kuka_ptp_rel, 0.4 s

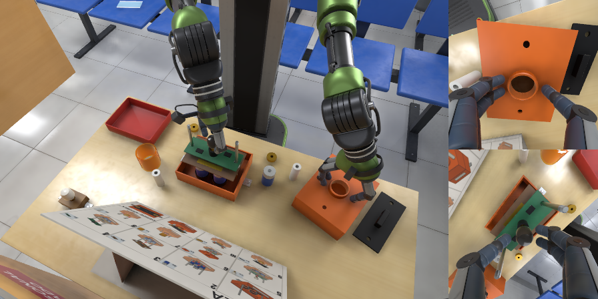R joints -30 9 83 6 -56 170, 511 35 153, -5 -4 -100, -78 -62 6, 39, tips 0 -29 145, 12 28 146, -12 28 146. L joints 11 6 73 -36 -58 -115, 515 361 74, 0 -1 -100, 46 89 -1, 59, tips 0 39 145, 12 -38 146, -12 -37 147. Torso joints 806. Base. Camera 888 181 693, -54 -17 -82, -28 96 -2

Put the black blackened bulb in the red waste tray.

R: PTP_REL {A1 -0.02, A2 -0.03, A3 0.05, A4 -0.03, A5 -0.02, A6 0.03}
R: GRIP(22.2)
R: SET_thumb({thumb_x 0.0, thumb_y 11.1, thumb_z 0.5})
R: SET_index({index_x 0.0, index_y -11.1, index_z 0.1})
R: SET_middle({middle_x 0.0, middle_y -11.1, middle_z 0.1})
L: PTP_REL {A1 0.01, A2 -0.03, A3 0.05, A4 0.01, A5 -0.01, A6 -0.02}
L: GRIP(59.5)
